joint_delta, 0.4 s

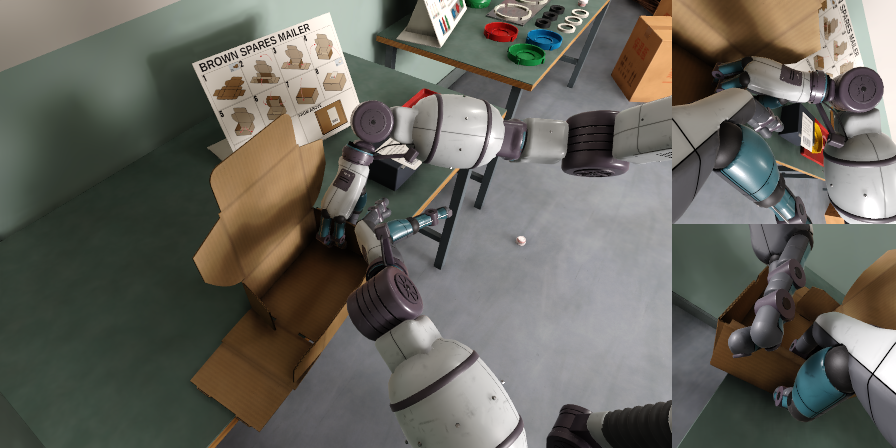R joints 49 24 -42 83 73 -76 -58, 663 -35 814, -1 3 -100, -1 100 3, 4, tips 22 49 151, 30 73 153, 6 75 153. L joints 11 12 -15 116 60 -58 62, 532 -65 948, -12 -99 -7, -88 7 48, 119, tips 21 14 152, 30 -128 154, 6 -130 155. Torso joints 540. Base. Camera 296 480 1540, 41 -54 -74, -80 -60 0

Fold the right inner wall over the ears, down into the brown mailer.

R497502500502500501500496t502519492i500485494m500493497 L499500499498500502497500t500500500i500498500m500500500 B500500500
